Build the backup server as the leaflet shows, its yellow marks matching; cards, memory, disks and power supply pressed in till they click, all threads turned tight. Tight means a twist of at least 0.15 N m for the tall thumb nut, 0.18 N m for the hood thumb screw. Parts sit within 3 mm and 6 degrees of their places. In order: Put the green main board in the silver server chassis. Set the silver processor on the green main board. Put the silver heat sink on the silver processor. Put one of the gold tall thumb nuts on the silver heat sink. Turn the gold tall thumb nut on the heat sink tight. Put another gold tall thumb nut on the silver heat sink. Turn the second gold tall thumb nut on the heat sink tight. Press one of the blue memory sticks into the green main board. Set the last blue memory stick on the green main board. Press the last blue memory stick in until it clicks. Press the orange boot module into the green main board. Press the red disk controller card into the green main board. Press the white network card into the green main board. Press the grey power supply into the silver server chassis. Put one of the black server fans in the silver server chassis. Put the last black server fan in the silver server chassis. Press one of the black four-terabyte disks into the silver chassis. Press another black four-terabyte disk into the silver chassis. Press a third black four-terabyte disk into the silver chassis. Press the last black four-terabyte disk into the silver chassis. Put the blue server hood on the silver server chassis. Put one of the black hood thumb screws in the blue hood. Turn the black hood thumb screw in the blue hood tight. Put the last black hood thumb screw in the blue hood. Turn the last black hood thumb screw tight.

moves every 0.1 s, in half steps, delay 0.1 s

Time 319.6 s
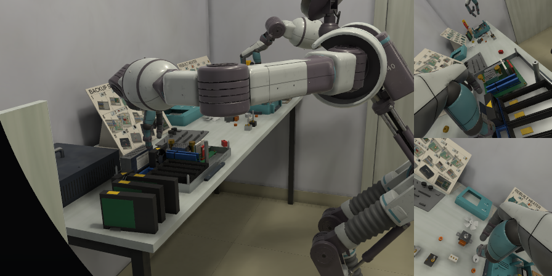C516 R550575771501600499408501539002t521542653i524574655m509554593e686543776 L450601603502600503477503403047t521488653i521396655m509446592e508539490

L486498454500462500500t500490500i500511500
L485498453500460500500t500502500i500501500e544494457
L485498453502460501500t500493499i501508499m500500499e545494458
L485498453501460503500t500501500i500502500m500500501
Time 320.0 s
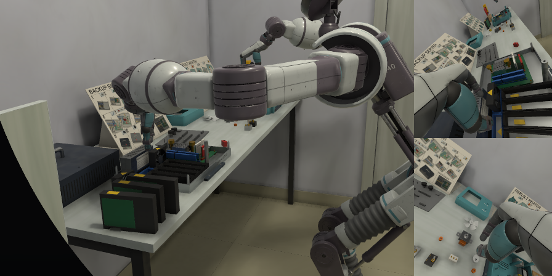C516 R550575770501600499408501539002t521542653i524574655m509554593e686543776 L447601593501600504505504400035t521481653i521405655m509446592e516539481

L485498453499460502500t500496500i500504500
L485500453500460500500t500501500m500500501
L485498453502462501500t501487498i502513498m500500498
L485500453501462503500t500499500i500501500m499500500
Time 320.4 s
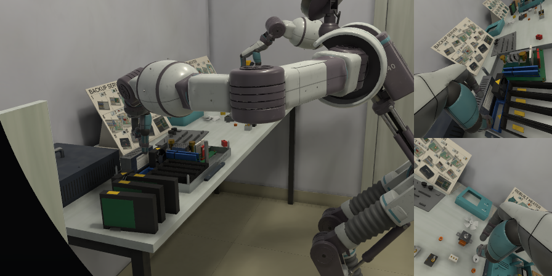C516 R550575770501600499408501539002t521542653i524574655m509554593e686543776 L444600583500600504533504406030t521477653i522409655m509446593e525539474

L485498453501462503500i500499500
L485498453500460500500t499503501i499494501m500500501
L485498453500460500500
L485498455499460502500
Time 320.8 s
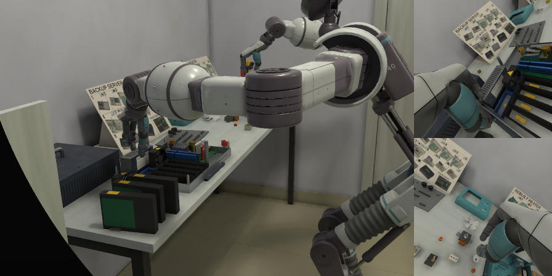C516 R550575770501600499408501539002t521542653i524574655m509554593e686543776 L440600573499600504558504419027t521475653i522410654m508446593e533540468

L485500453499462502500
L485498453499462502500
L485498453500460500500
L484498454500460500500
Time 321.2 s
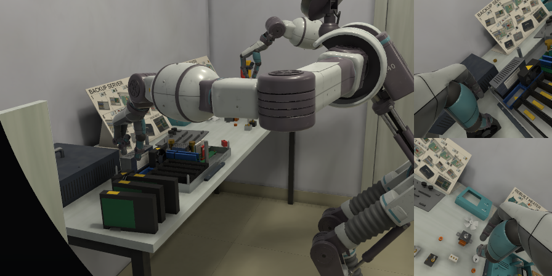C516 R550575770501600499408501539002t521542653i524574655m509554593e686543776 L437600563497600503579504438026t521474653i522410655m509446593e539541464

L485500455499462502500
L488500459499466502500
L488502466499470502500
L492510476499478502500
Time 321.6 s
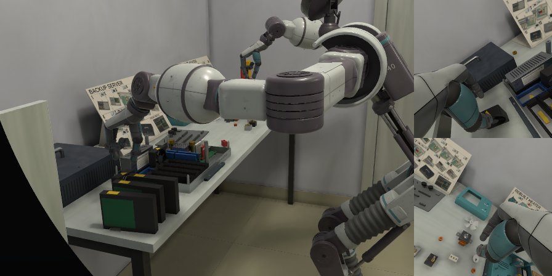C516 R550575770501600499408501539002t521542653i524574655m509554593e686543776 L434599555496600503592505461026t521474653i522410655m509446593e542541462

L495516485499488502500
L499514494
L501506498500498500500
L500500500
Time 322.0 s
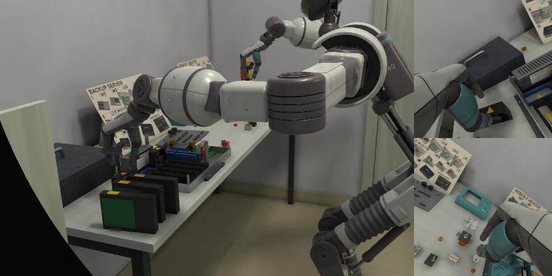C516 R550575770501600499408501539002t521542653i524574655m509554593e686543776 L433602552495600502595505469026t521474653i522410655m509446593e543542462

hold
hold
hold
L500508500500508500500
L498518499500514500500
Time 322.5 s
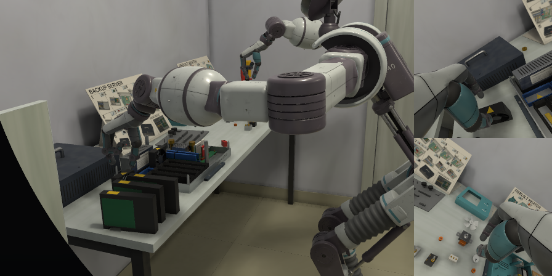C516 R550575770501600499408501539002t521542653i524574655m509554593e686543776 L433602552495600502595505469026t521474653i522410655m509446593e543542462

L497530498500516500500
L498538499500516500500
L500540500500512500500
L500534500
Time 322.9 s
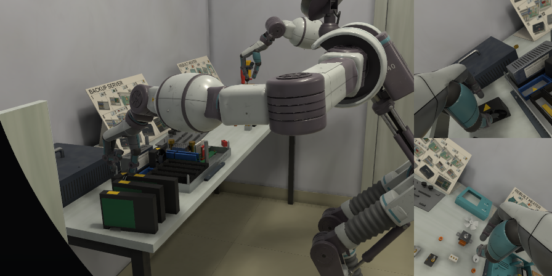C516 R550575770501600499408501539002t521542653i524574655m509554593e686543776 L432609552496600502591505458026t521474653i522410655m509446593e543542462

L500520500
L500508500
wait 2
Lt500495500i500503500
Lt500494500i500505500
